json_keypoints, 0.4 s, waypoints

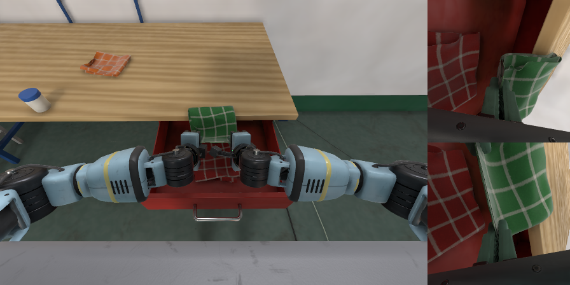R 554 -60 777, 80 18 -57, 57 2 82, 3. L 554 51 775, 80 -16 -58, 58 -2 81, 3. Base. Head 0 55. Camera 195 0 1275, 57 0 -82, 0 -100 0
{"right": {"points": [457.5, -82.0, 844.7, 547.3, -60.2, 767.2, 560.4, -59.7, 785.9]}, "left": {"points": [458.2, 70.1, 844.0, 561.1, 51.1, 784.2, 547.5, 51.5, 765.3]}, "base": [0.0, 0.0, 0.000], "head": [0.000, 0.960]}

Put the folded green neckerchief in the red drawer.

{"right": {"points": [443.3, -83.1, 817.5, 506.4, -61.2, 717.3, 522.5, -61.2, 729.4]}, "left": {"points": [443.9, 69.9, 817.1, 522.2, 51.2, 727.6, 506.1, 51.0, 715.8]}}
